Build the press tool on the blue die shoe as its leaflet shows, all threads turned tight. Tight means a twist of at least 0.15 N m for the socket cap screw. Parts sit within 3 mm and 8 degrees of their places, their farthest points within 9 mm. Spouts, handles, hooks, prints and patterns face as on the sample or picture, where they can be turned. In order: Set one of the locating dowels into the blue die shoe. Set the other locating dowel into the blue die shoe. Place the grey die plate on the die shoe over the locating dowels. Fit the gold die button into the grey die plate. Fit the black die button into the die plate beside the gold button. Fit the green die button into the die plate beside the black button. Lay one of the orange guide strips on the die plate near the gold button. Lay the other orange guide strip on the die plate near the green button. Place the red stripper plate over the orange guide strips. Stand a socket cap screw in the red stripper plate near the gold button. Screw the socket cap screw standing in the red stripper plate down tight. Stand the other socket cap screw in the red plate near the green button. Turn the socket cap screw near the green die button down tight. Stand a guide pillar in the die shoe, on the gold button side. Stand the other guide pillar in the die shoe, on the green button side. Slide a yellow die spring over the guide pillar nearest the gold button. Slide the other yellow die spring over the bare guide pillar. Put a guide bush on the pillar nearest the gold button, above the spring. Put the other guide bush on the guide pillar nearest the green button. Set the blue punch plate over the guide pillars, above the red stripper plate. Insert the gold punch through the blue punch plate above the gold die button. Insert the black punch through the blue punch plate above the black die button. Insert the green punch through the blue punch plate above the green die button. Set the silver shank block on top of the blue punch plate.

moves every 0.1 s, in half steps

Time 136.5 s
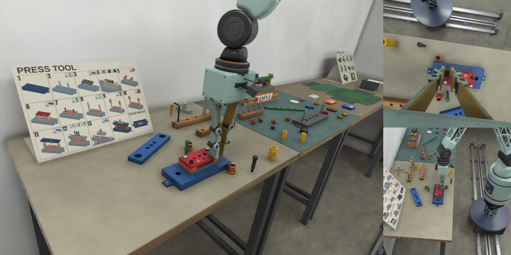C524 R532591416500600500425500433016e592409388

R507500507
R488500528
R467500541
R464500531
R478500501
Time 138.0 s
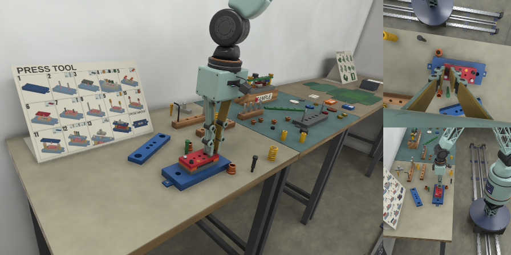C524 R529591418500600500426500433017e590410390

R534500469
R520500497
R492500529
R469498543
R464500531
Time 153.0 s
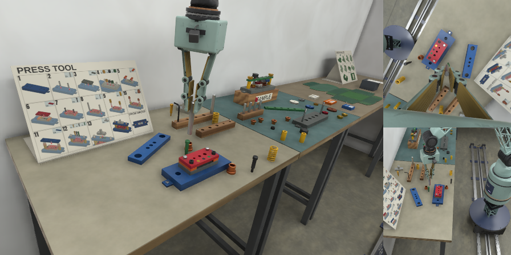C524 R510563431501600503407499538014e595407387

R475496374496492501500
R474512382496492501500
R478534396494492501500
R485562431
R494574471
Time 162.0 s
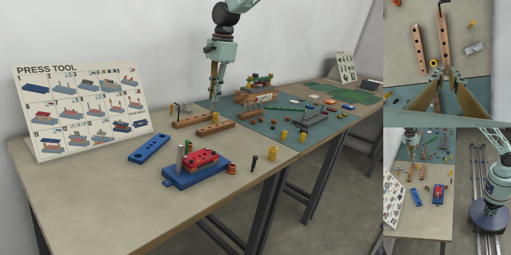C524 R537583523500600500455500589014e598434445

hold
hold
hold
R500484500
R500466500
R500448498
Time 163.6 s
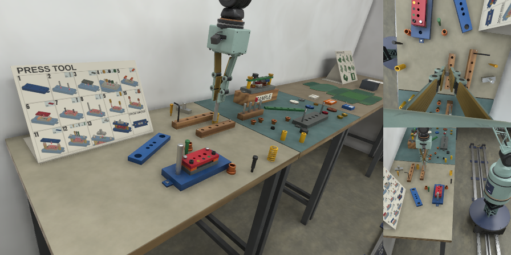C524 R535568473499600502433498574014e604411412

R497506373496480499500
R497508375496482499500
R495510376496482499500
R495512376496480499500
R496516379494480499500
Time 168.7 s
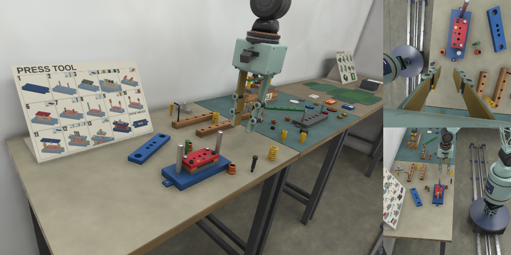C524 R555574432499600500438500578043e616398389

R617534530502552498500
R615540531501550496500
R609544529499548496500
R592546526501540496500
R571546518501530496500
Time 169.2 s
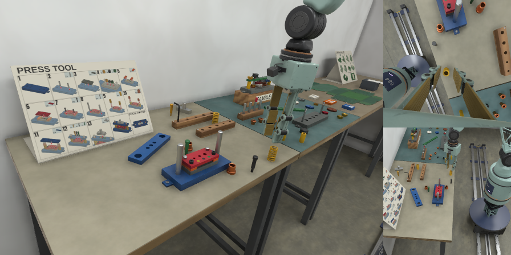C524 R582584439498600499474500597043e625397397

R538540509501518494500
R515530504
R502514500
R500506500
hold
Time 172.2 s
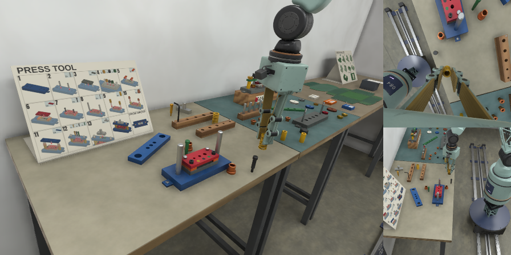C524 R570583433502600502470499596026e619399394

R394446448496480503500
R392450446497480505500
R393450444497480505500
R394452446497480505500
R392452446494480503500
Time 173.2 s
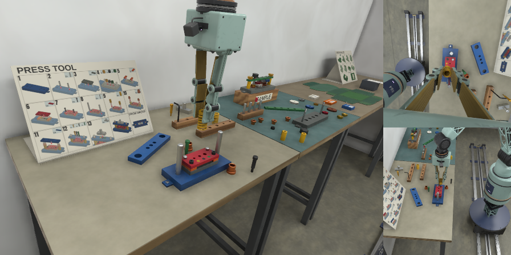C524 R514558405502600501439500579026e603401376

R413522457498484502500
R444550471499488504500
R472554488
R492536497
R500516502
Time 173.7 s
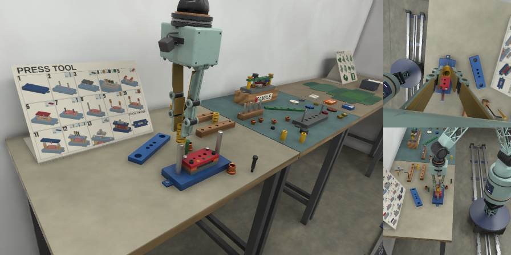C524 R504567400501600500433500575026e591407375

hold
hold
hold
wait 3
R500502500500500498500
hold
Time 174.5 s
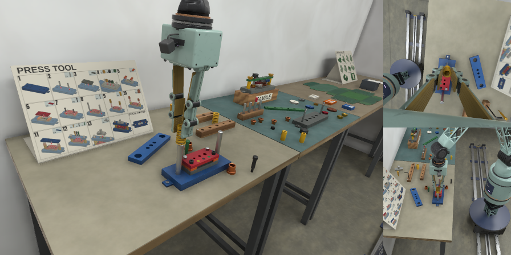C524 R504568400500600500433500575026e591407375

R500504500
hold
R500506500
R500512500
R500522500
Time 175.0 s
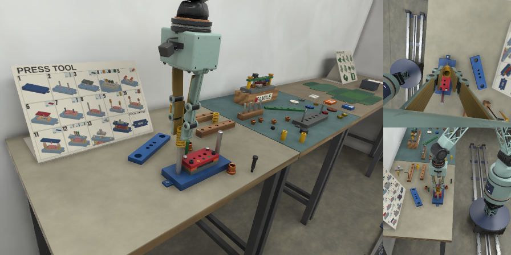C524 R504570400501600500433501575026e589408376

R500526500
R500528500
R502532500
R502540500
R500546500
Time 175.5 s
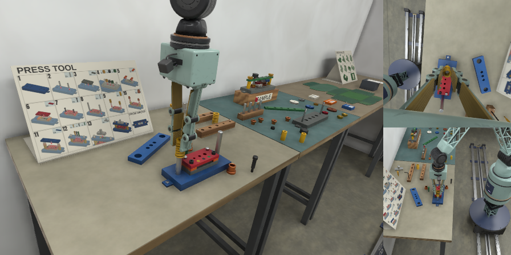C524 R504577400501600500433501575026e585411377

R500550500
R500550500500500500500
R502552500
R500548500
R500532500
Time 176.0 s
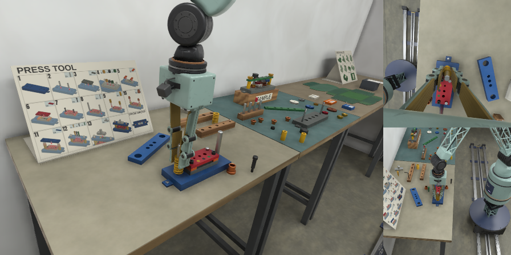C524 R504591400501600500433501575026e577416379

R500516500
hold
hold
R500502500500500500514
hold
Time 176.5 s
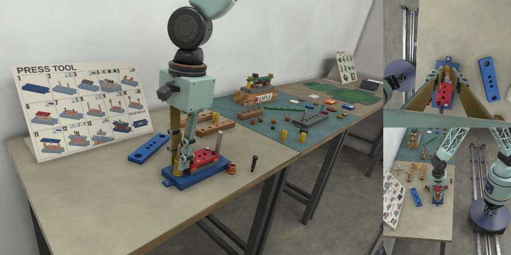C524 R504593400501600500433500575028e576417380

hold
hold
hold
hold
hold
R500484500
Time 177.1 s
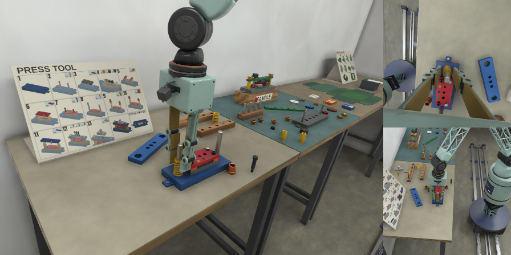C524 R504593400501600500433501575040e576417380

R500466500
R500450500
R500448500
R500446500
R500444500
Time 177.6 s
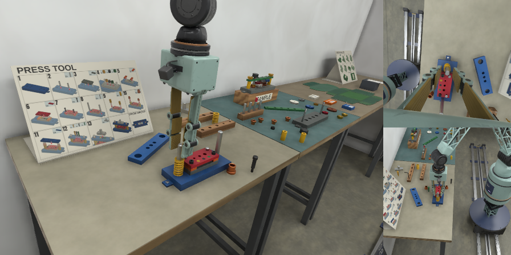C524 R504580400500600500433500575040e583412377

R501444506498502498500
R504446518498506498500
R518460554500518498500
R531480591500530498504
R538500616500540500500
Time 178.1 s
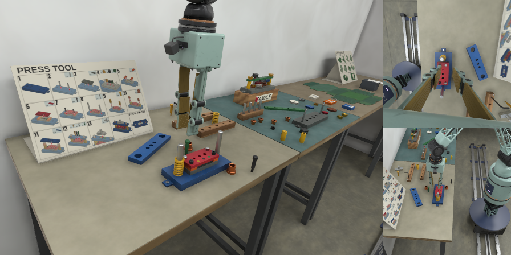C524 R507570410501600499443501582040e591408381

R541510622500542500500
R541516622502542500500
R541518624504542499500
R541518624504542497500
R541518624504542497500
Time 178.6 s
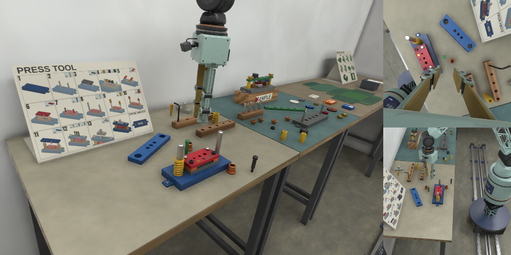C524 R519573444500600497481503598044e594410398

R541520624504542499500
R541520622506542499500
R541520622506542499500
R539520622506542497500
R541518624504542499500
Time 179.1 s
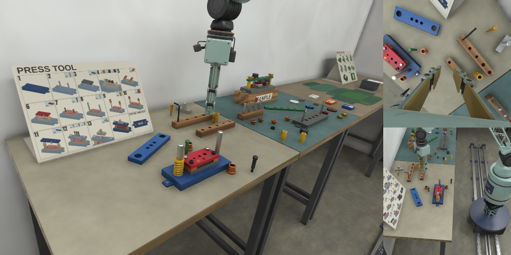C524 R528577473500600498515502599044e596416416

R541522624504542499500
R543524623506542499500
R538528618506540499500
R532534603506536499500
R527540581504528499500
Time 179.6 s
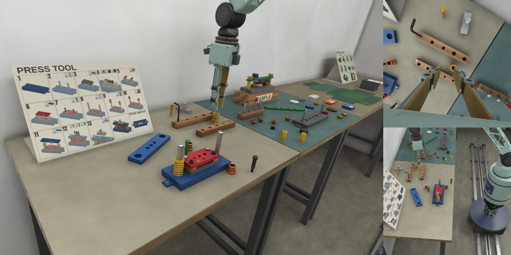C524 R539585505500600498551502586044e599425434

R516536544504516499500
R504528518
R500516502
hold
hold
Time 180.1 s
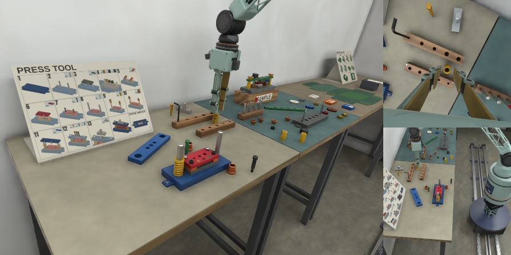C524 R541590509500600499555501584044e598429440

hold
R500520500
R500538500
R498544502
R500532502
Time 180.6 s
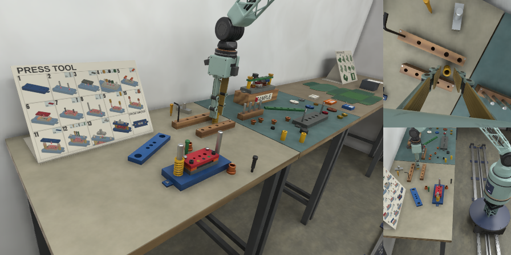C524 R540596509500600499555500584044e596432442

R500518500
R500508500
hold
R500500500500500500473
hold
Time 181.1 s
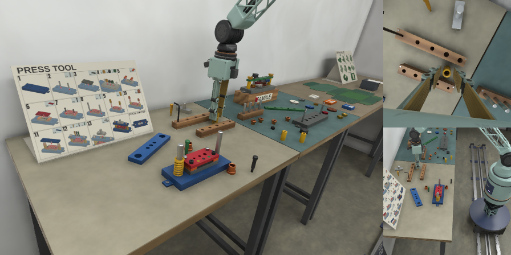C524 R541598509500600500555500584042e596433442

hold
hold
hold
hold
hold
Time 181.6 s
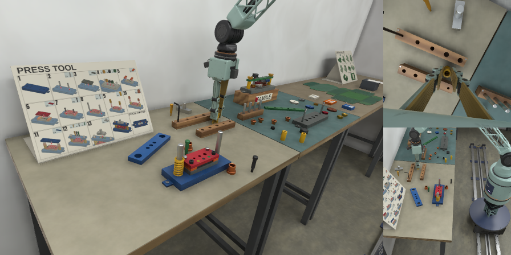C524 R540598509500600500555500584026e596433443

hold
hold
hold
R500480498
R499458492500496500500
R497440460500482500500
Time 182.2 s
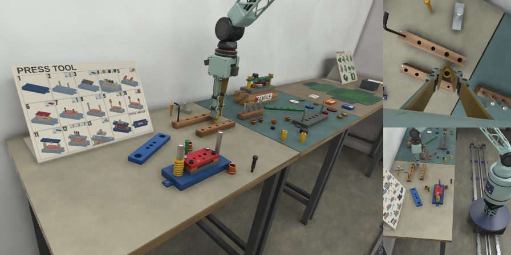C524 R540594508500600500554500584026e597431441

R494440424500466498500
R492442394502454498500
R490450382500446498500
R491456376496444499500
R491458374494444499500
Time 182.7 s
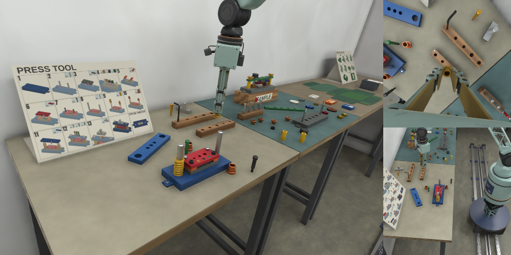C524 R538582486500600502521498598026e601416420

R489456374496444499500
R489456376496444499500
R489456376495444497500
R489458376494444497500
R489458374494444499500
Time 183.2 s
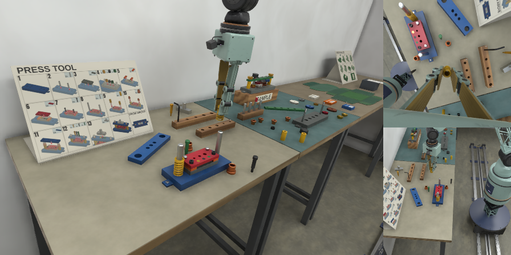C524 R536570454500600502471498596026e606405398

R489462378494446499500
R492478394494452499500
R493500416494462499500
R495516452494478499500
R498522482
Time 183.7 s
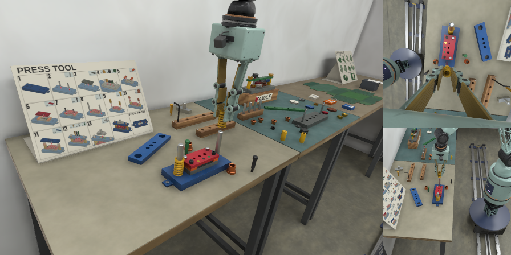C524 R534565426500600502434499575026e609400385

R498518500496498501500
hold
R500500500
hold
hold
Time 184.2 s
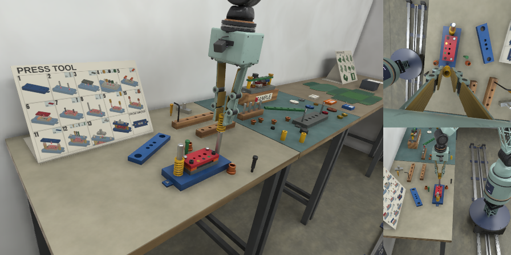C524 R534568426500600500433500575026e608401386

hold
hold
R500502500
R500504500
R500508500
R500512500
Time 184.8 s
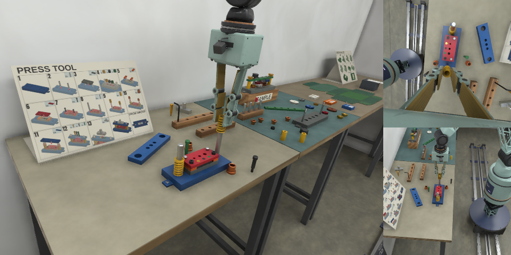C524 R534569426500600500433500575026e607401387

R500520500
R500528500
R500530500
R500532500
R502538500
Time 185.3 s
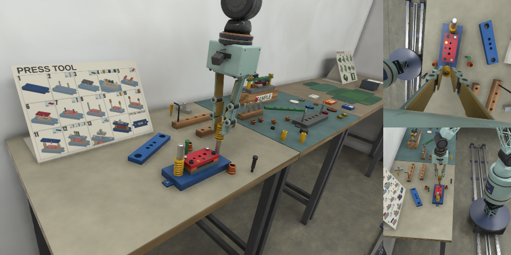C524 R534576426501600500433501575026e603403389

R500546500
R500550500
R500552500
R502550500
R500548500
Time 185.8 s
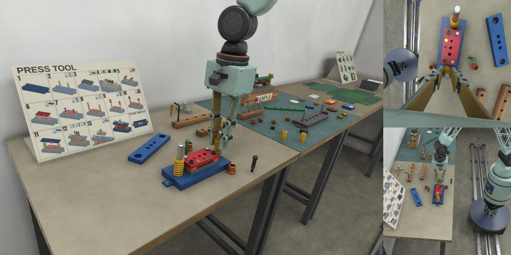C524 R534588426501600500433501575026e595409393

R500532500
R500516500
hold
hold
R500502500500500500514
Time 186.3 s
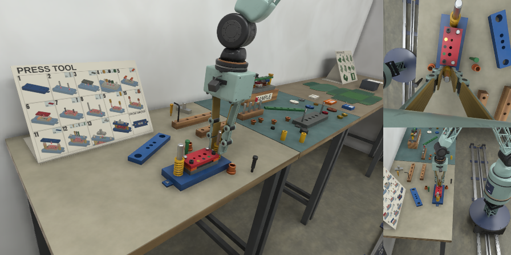C524 R534593426500600500433501575026e592411395

hold
hold
R500502500
hold
hold
R500484500
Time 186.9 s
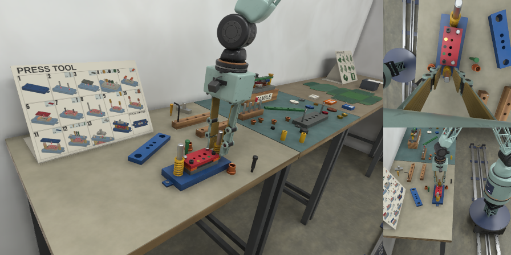C524 R534593426500600500433500575040e592411395

R500466500
R500452500
R500452500
R500450500
R500448500
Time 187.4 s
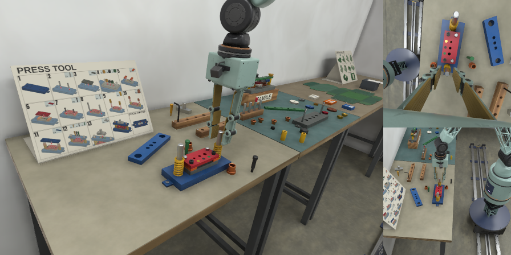C524 R534582426500600500433500575040e599406391

R498446500
R493446505
R466458529
R435476555
R415506572
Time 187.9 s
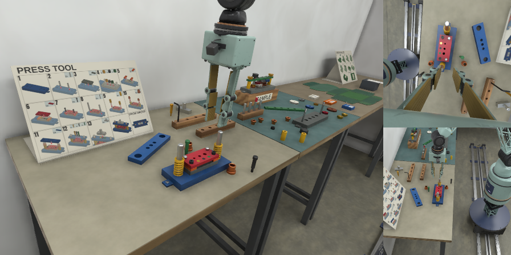C524 R529570430500600500433500574040e602404390

R415530572
R431566558
R451596539
R474600520
R489588510
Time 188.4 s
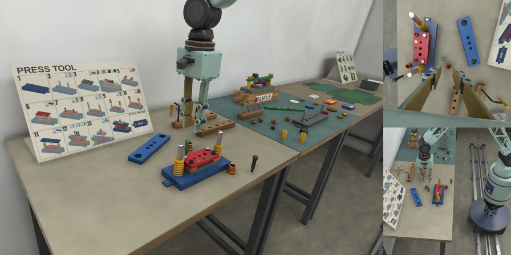C524 R512587444502600498433503574040e583419403

R498560502
R500536502
R500516500503500504500
hold
hold
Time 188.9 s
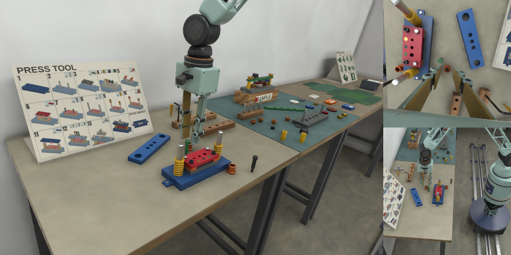C524 R512596445500600500433500575040e579423406

hold
R500514500
R500528500
R498534502
R498526502
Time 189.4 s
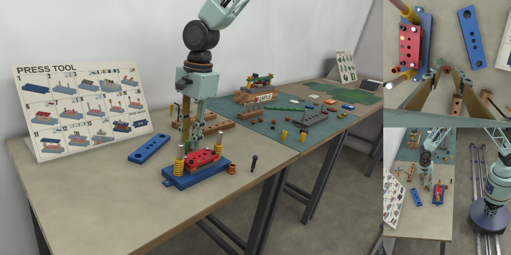C524 R512600445500600500433500575040e577425407

R500514500
hold
hold
R500500500500500500472
hold
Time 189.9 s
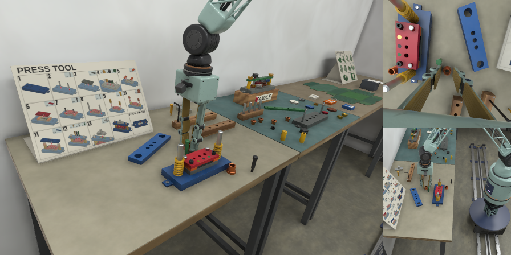C524 R512602445500600500433500575040e576426407

hold
hold
hold
hold
hold
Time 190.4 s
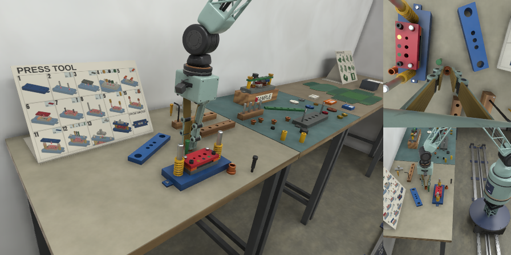C524 R512602445500600500433500575021e576426407

hold
hold
hold
R500482500
R500460500
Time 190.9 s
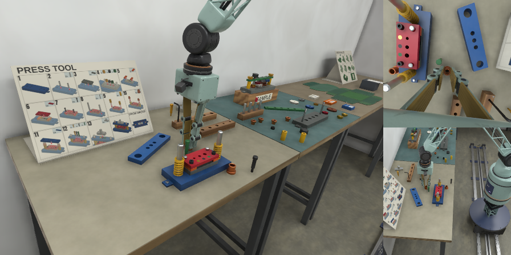C524 R512600445500600500433500575021e577425407

R500424500
R498402500
R499384490
R497384476500496498500
R491398449500490498500
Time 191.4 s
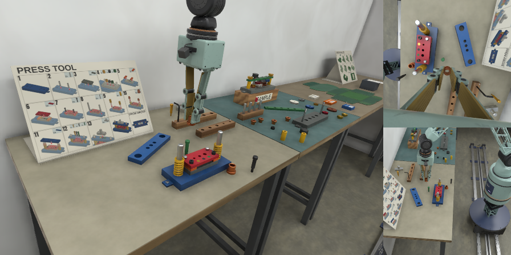C524 R511573442499600501432499573021e589414399

R485418421500486498500
R482452398498484498500
R480478386498482498500
R479500380496480501500
R481510379496480501500
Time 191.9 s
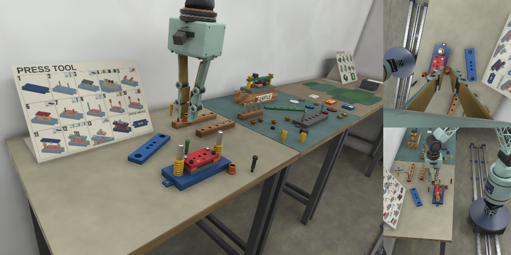C524 R506564414500600502421499562021e594407383

R484522395496482501500
R487530419496486501500
R492532455496492501500
R498528482
R500518498
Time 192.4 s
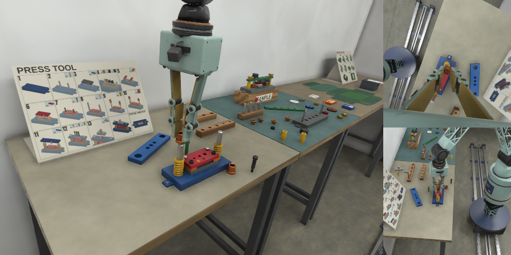C524 R504571400500600501416500555021e589408375

hold
hold
hold
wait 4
R500502500
R500508500
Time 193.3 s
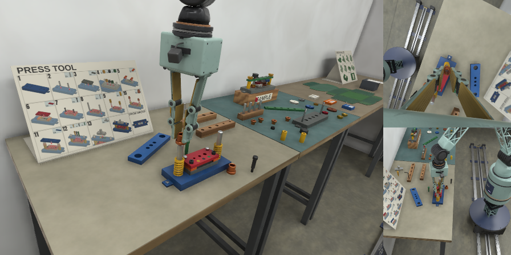C524 R504572400500600500417500555021e589408376

R500512500
R500520500
R500526500
R500532500
R502530500
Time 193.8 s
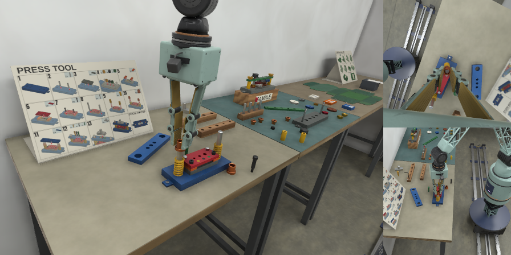C524 R504577400500600500417500555021e586410377

R502532500
R502532500
R500524500
R500512500
hold
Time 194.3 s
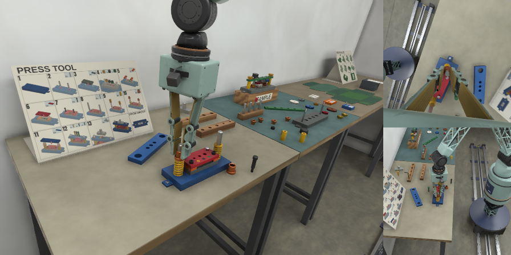C524 R504584400500600500417500555021e582413378

hold
R500500500498500500514
hold
R500500500500500500500
hold
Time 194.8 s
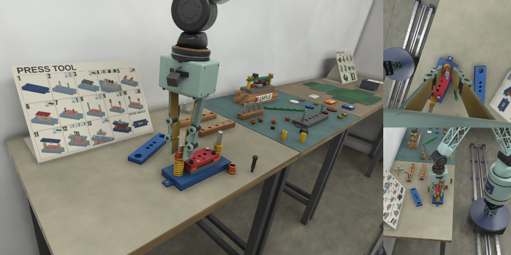C524 R504584400499600500417500555035e582413378

hold
hold
R500484500
R500464500
R500448500
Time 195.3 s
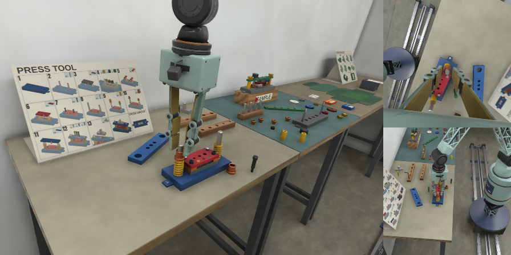C524 R504579400499600500417500555035e584411378

R502446502500504500500
R519452507500522498500
R536458513500544498504
R549472518500562500500
R555484521500570500500
